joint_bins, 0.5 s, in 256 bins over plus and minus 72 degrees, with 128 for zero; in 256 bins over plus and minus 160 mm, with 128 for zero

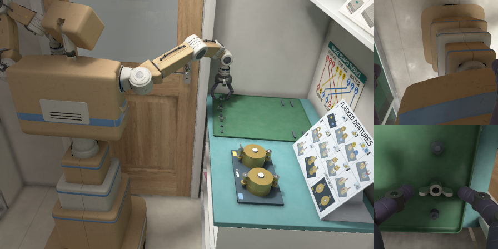R joints -54 134 1 53 -44 53 12, 389 -648 32, 0 0 -100, -1 100 0, 52, tips 0 -34 146, 0 34 147. L joints 139 19 -80 140 -64 46 -44, 185 129 172, 0 0 -100, 0 -100 0, 126, tips 0 75 146, 0 -74 147. Torso joints 433. Base. Camera -1135 -532 895, 82 4 -57, 7 -100 4

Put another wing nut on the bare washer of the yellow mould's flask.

128 128 128 128 128 128 128 45 128 136 128 128 118 127 128 128 128 128 128 128 128 255 128 128 128 128 128 128 128 128 128 128
